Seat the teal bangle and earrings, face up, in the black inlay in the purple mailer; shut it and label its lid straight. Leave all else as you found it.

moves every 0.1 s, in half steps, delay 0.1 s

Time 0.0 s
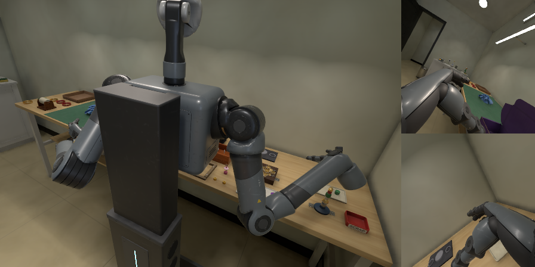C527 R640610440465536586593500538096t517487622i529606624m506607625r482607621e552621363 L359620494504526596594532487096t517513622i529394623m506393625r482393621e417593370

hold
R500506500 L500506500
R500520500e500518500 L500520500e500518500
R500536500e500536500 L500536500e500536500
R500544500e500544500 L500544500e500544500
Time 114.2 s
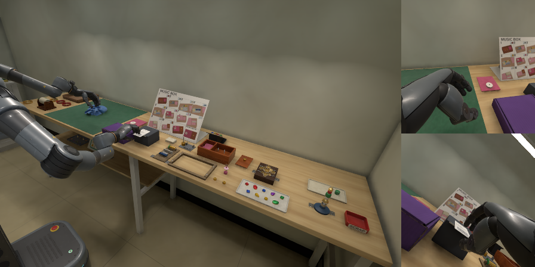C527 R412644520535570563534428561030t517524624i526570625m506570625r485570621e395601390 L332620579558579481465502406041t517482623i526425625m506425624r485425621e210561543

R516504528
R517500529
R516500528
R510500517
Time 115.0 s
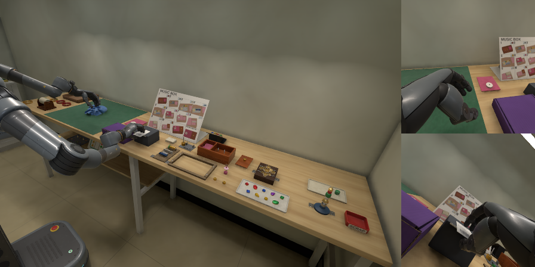C527 R415644527535570563534428561028t517525624i526569625m506569625r485570621e396603397 L332620579558579481465502406041t517482623i526425625m506425624r485425621e210561543

Rt500507500m500494500
Rt500506500i500495500m500494500r500495500
Rt500506500i500495500m500494500r500495500
Rt500506500i500495500m500494500r500495500
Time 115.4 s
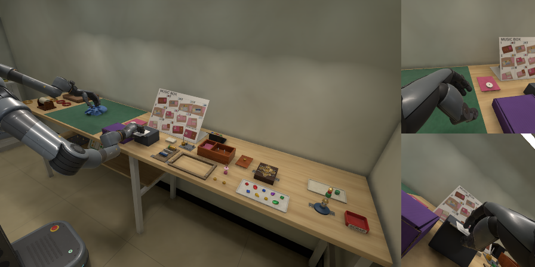C527 R415644527535570563534428561011t517534624i525562625m506561625r486563621e396603397 L332620579558579481465502406041t517482623i526425625m506425624r485425621e210561543

Rt500506500i500495500m500494500r500495500
Rt500506500i500495500m500494500r500495500
Rt500506500i500495500m500494500r500495500
Rt500505499i499495500m500499499r500495500
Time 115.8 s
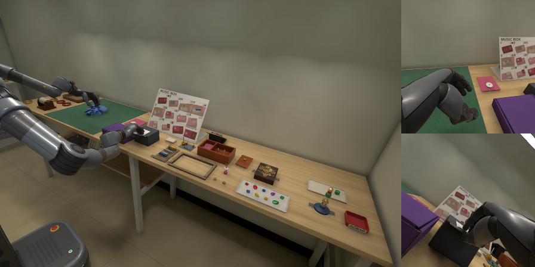C527 R415643527535569563534428561001t516539624i524557625m506556626r486558621e396603397 L332620579558579481465502406041t517482623i526425625m506425624r485425621e210561543

Rt500501499i499494500r500495500
R500502500t501505498i500498499m500496498r501493500
Rt501509497i500497498m500494498r500499500
Rt501511497i500496498r500498499
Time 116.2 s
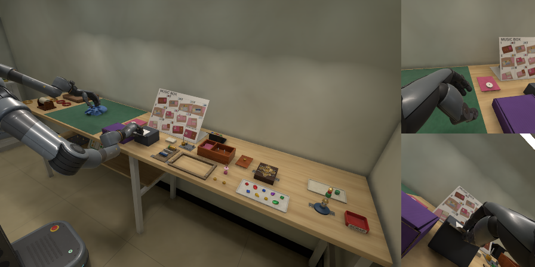C527 R415643527535569563534428560000t516540624i524556625m506555625r487553622e396603397 L332620579558579481465502406041t517482623i526425625m506425624r485425621e210561543

Rr500497499
Ri500496498r500497499
hold
hold
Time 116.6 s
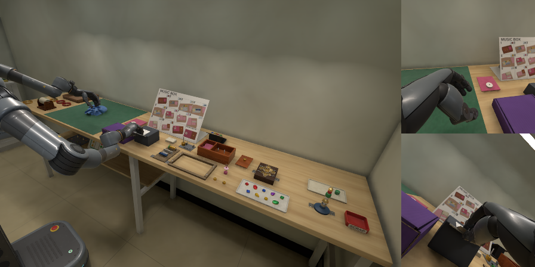C527 R415643527535569563534428561000t516542624i524556624m506556625r487554622e396603397 L332620579558579481465502406041t517482623i526425625m506425624r485425621e210561543

R497486495
R494466490
R491446484e514468480
R489434485500502500500e517462481
